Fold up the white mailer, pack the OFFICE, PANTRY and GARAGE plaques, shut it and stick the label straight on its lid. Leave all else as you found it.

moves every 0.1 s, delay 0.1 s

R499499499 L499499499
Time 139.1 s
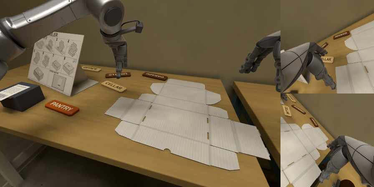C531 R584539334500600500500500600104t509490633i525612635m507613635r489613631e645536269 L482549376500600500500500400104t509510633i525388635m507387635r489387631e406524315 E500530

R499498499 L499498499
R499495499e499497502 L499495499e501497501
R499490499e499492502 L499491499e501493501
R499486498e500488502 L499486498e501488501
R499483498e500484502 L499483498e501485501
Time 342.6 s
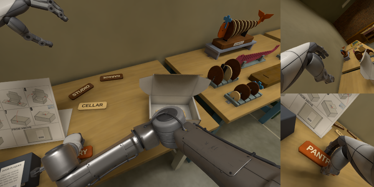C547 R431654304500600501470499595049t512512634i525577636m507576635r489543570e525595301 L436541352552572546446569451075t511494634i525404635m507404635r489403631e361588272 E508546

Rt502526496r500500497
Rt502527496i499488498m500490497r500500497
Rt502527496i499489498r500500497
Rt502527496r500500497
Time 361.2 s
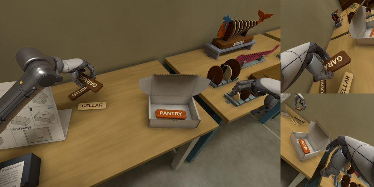C547 R598598329486597521449474582075t511505634i526597636m507596636r490543571e631614235 L438605367514597517441522422046t513483634i526421636m507420635r489453560e370601278 E508546

L493483460502514499500t501475495e481487473
L495487470501511499500t501475495
L498493484500506499500t501475495
Lt501475495
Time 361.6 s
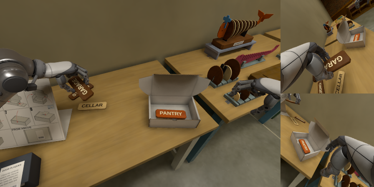C547 R598598329486597521449474582075t511505634i526597636m507596636r490543571e631614235 L435599353519597517429526435046t513483634i526421636m507420635r489453560e361595266 E508546

Lt501475495
Lt501475495
L500498498t501475495 B500499500
Lt501475495 B500492503
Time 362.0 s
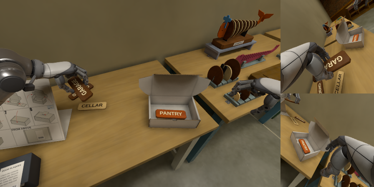C547 R598598329486597521449474582075t511505634i526597636m507596636r490543571e631614235 L435599352519597517428526435046t513483634i526421636m507420635r489453560e361595264 E508546

Lt501475495 B500478509
Lt501475495 B500463515
Lt501475495 B501450519
L506497498t501475495 B501443522
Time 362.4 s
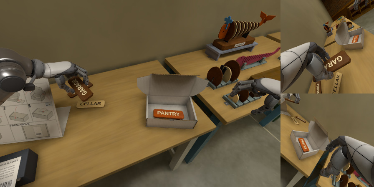C547 R599598329487597521449475582075t511505634i526597636m507596636r490543571e631614234 L436599352520597517428526435046t513483634i526421636m507420635r489453560e361595266 E508546

R502500499500500500500 Lt501475495 B501442523
Lt501475495i498512497 B501446521
R496498499 Lt501475495 B501455518
Lt501475495 B500467513
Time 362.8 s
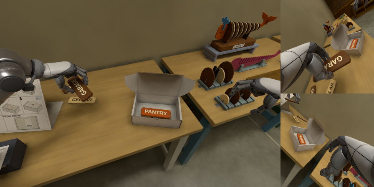C547 R598598329486597521449474582075t511505634i526597636m507596636r490543571e628614235 L435598352519597517428525435046t513483634i525421635m507420635r489453560e357595266 E508546

Lt501475495 B500483507
Lt501475495i499512498
Lt501475495
Lt501475495
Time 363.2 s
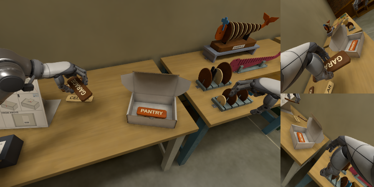C547 R597598329486597521449475582075t511505634i526597636m507596636r490543571e631614235 L434598352519597517428525435046t513483634i525421635m507420635r489453560e360595264 E508546

Lt501475495
Lt501475495
Lt501475495
Lt501475495
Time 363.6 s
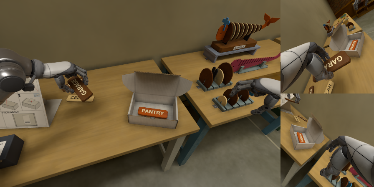C547 R598598329486597521449475582075t511505634i526597636m507596636r490543571e631614235 L435598352519597517428525435046t513483634i526421636m507420635r489453560e360595265 E508546

Lt501475495
Lt501475495
Lt501475495
L506501496500498500500t501475495
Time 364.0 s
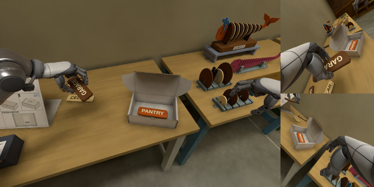C547 R598598329486597521449475582075t511505634i526597636m507596636r490543571e632614235 L435599352519597517428526435046t513483634i526421636m507420635r489453560e361595264 E508546

L516504492500496500500t501475495
L529508489499493501500t501475495
L540511489498491501500t501475495
L547514493498489501500t501475495e532530527
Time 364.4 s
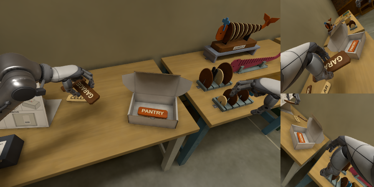C547 R598598329486597521449475582075t511505634i526597636m507596636r490543571e632614235 L444601349517597517433524429046t513483634i526421636m507420635r489453560e363598266 E508546

L549515498499488501500t501475495e541535532
L550516501499488501500t501475495
L549516504499489501500t501475495
L549516505499489501500t501475495
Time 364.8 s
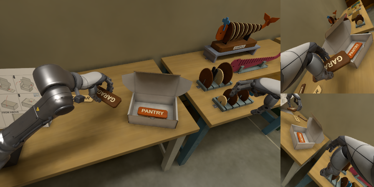C547 R598598329486597521449475582075t511505634i526597636m507596636r490543571e631614235 L464608349513598517446521418046t513483634i526421636m507420635r489453560e379611278 E508546

L549516505499489501500t501475495
L548516505499488501500t501475495
L548516506499488501500t501475495
L548517506499489501500t501475495
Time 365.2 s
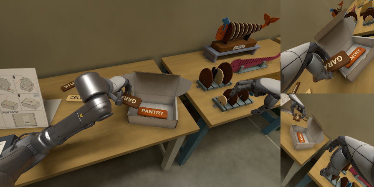C547 R598598329486597521449475582075t511505634i526597636m507596636r490543571e631614235 L485616352508598517461519410046t513483634i526421636m507420635r489453560e401621290 E508546

L548517505499489501500t501475495
L547517505498489501500t501475495
L547517506498489501500t501475495
L541514505499490500500t501475495
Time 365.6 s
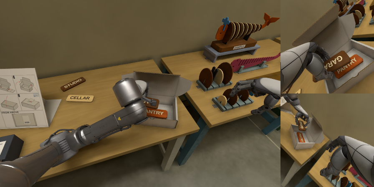C547 R598598329486597521449475582075t511505634i526597636m507596636r490543571e631614235 L506624354504599515477515404046t513483634i526421636m507420635r489453560e425626296 E508546

L531510503500492500500t501475495
L518506501500496500500t501475495
L506502500t501475495
Lt501475495
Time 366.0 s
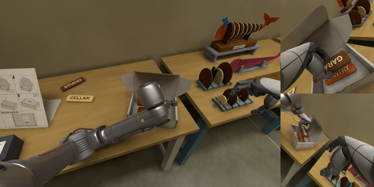C547 R598598329486597521449475582075t511505634i526597636m507596636r490543571e631614235 L517628356502599514486514402046t513483634i526421636m507420635r489453560e441626298 E508546

Lt501475495
Lt501475495
Lt501475495
L499499500t501475495
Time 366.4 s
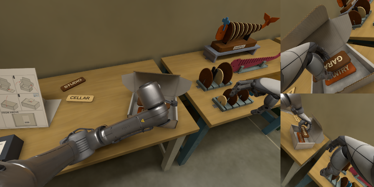C547 R598598329486597521449475582075t511505634i526597636m507596636r490543571e631614235 L517628356502599514486514402046t513483634i526421636m507420635r489453560e441626298 E508546

Lt501475495
L499499500500499500500t501475495
Lt501475495
Lt500475495
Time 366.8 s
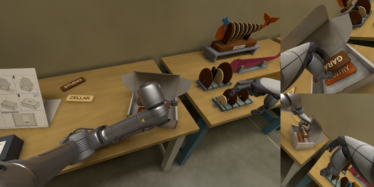C547 R598598329486597521449475582075t511505634i526597636m507596636r490543571e631614235 L517628356502599514486514402046t513483634i526421636m507420635r489453560e441626298 E508546

Lt500475495
L499501499t500475495
L499508500499500500500t500475495e496500500
L499517501497500500500t500475495
L499528502494500501500t500475495
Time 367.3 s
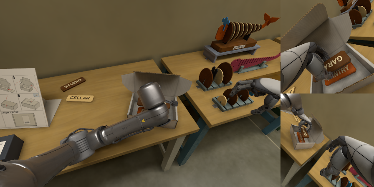C547 R598598329486597521449475582075t511505634i526597636m507596636r490543571e631614235 L517630356502599514487514402046t513483634i526421636m507420635r489453560e441626298 E508546

L499534503493500501500t500475495
L499529502494500500500t500475495
L499521501495500500500t500475495
L499513500t500475495
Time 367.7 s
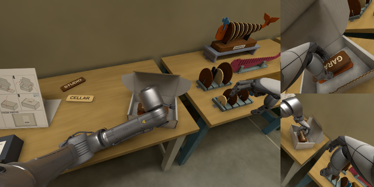C547 R598598329486597521449475582075t511505634i526597636m507596636r490543571e631614234 L517643357500600504486504401046t513483634i526421636m507420635r489453560e440629295 E508546

L499508500t500475495
Lt500475495
Lt500475495
Lt500475495
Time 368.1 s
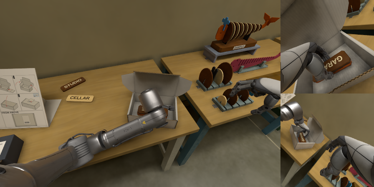C547 R598598329486597521449475582075t511505634i526597636m507596636r490543571e631614235 L517647358500600502486502401046t513483634i526421636m507420635r489453560e440629294 E508546

Lt500475495
Lt500475495
Rt500498500i500503500m500501500r500500502 Lt500475495
Rt499493500i500508500m499506500r499499517 Lt500475495
Rt498488500i499511500m499511500r498515545 Lt500475495
Rt498487499i499509500m499514500r498547555 Lt500475495
Ri499507499r499562538 Lt500475495
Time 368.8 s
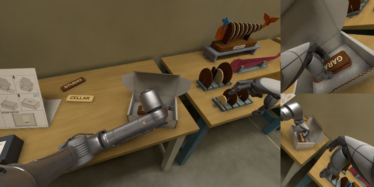C547 R598598329486597521449475582090t510498634i526606636m507603636r489543594e631614235 L517647358500600502486502401046t513483634i526421636m507420635r489453560e440629294 E508546

Rr501551512 Lt500475495
Rr502522500 Lt500475495
Rr501511499 Lt500475495
R498499500t501504501i500497501m500499500r500499499 L499499499t500482497i500508498m500507498
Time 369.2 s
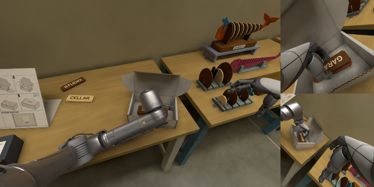C547 R598598329486597521449475582104t509490633i525612635m506612636r488608632e631614235 L517647358500600502486502401046t513483634i526421636m507420635r489453560e440629294 E508546

R496499504499503503500t501507501i500493501m500495500r500494499 L499499497t500495500i500502500m500502500
R493499508497506506500t502509500i500490500m500492499r500490500 L499499496t500501500i500499500m500499500
R490499513495508509500t502510500i500490500m500490500r500490500 L498498497501500500500
R488500517494511512500t502510500i500491500m500490500r500490500 L498495498503500500500i500499500m500499500
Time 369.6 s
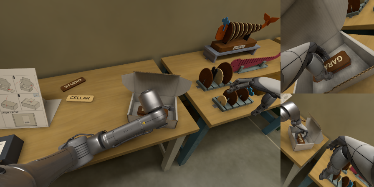C547 R597598331483596520454474585092t510497634i524604636m506607635r489603631e630614237 L517647357500600502486502401049t513485634i526420636m507419636r489453560e440630294 E508546

R487500519494512513500t502510500i500491500m500489500r500489500 L499486498505500499500t500501500e497497504
R486500519495512513500t502510500i500490500m500489500r500490500 L499474497507500499500t500503500i500497500m500497500
R487500519494512513500t501509500i500491500m500489500r500495500 L496461496508500498500t499504500i500492500m500493500r500502505
R487500518494512512500t501504500i500497500m500495500r500497500 L491453495509500497500t500502500r501503507
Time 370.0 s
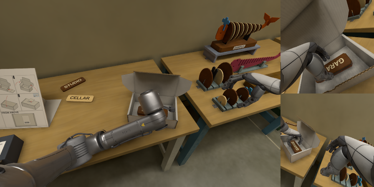C547 R591599339468593515473476593066t512510634i524592636m506593635r489590631e625617244 L517641356501600509487509401052t513486634i526418636m507418636r489453560e439629294 E508546

R487500518494512512500t500499500m501500500 L475458494505499494500t500499500r501503507e483497502
R486500518495512513500t500506499i500496499m500498499 L459468493501498491500t500499500r500501505e470502494
R485501518495512513500t500501500i500498500m500498500 L450476493498497488500r500500504e464505486
R485501518494512512500t500504500i500497500 L446480493496497488500
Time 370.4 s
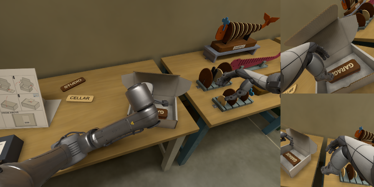C547 R585599347453587514494482598056t513515634i524587636m506588635r489587631e618621251 L508624355510598517489518402060t512487634i526411636m507412636r489457569e432628294 E508546

R487501518494512512500t500499500i501500500 L446482493495498488500
R487500518494512513500t500499500 L447483493496498488500
R487501518494512513500i500501500 L447482493496497489500
R487501518494512512500 L447482492496497489500
